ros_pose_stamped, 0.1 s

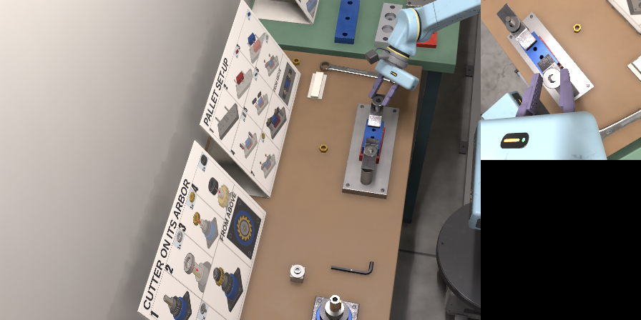R 471 65 130, 37 63 -68, 86 -50 0, 29. Base. Camera 419 1350 1617, 19 -56 -81, -97 -22 -7
pose: {position: {x: 0.4708, y: 0.0647, z: 0.1301}, orientation: {x: -0.795, y: -0.456, z: -0.347, w: 0.199}}
gripper: {position: 0.0295}
base: {forward: 0.0000, left: 0.0000, turn_left: 0.000}

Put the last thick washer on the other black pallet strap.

pose: {position: {x: 0.4714, y: 0.0655, z: 0.1281}, orientation: {x: -0.795, y: -0.457, z: -0.347, w: 0.199}}
gripper: {position: 0.0000}
base: {forward: 0.0000, left: 0.0002, turn_left: 0.000}
